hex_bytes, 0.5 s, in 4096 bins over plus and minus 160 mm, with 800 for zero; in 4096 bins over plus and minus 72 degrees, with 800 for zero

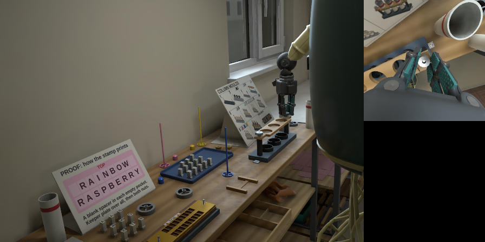R 456 427 1532, 0 100 1, 98 0 20, 26. Camera 558, -2 27 96, 100 8 0

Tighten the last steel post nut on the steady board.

7F37FC80480380B976E49
